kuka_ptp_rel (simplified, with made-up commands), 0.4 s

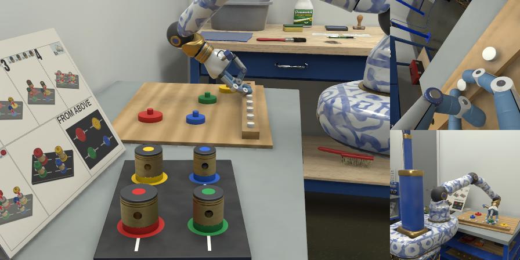R joints 10 67 -16 67 -12 94 -29, 411 -225 54, -80 -13 -59, 58 10 -81, 31, tips 0 29 102, 18 10 147, -18 11 147. Torso joints 579. Base. Camera 314 1125 399, 18 -92 -34, -98 -19 0

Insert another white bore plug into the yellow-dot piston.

PTP_REL {A1 0.00, A2 0.33, A3 0.07, A4 -0.08, A5 0.07, A6 -0.22, A7 0.16}
GRIP(26.4)
SET_index({index_x -4.1, index_y -2.3, index_z 0.9})
SET_middle({middle_x 4.3, middle_y -1.6, middle_z -0.4})
